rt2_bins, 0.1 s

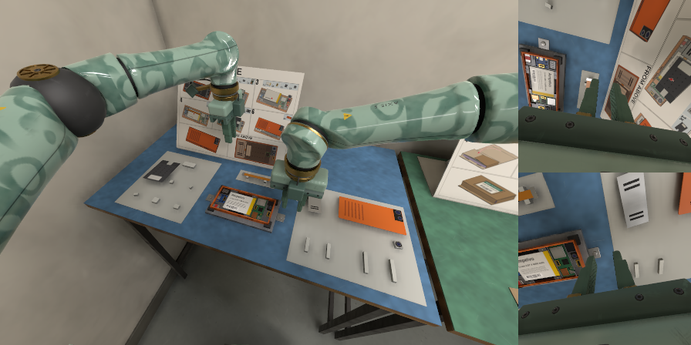R 454 -36 61, 1 0 -100, -15 -99 -1, 26. L 629 157 125, -1 0 -100, 98 -18 -1, 19. Base. Head 8 46. Camera 174 11 455, 69 9 -72, 13 -99 0

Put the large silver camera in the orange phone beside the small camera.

0 124 108 129 127 128 130 194 128 128 128 128 128 128 210 128 128 128 128 128
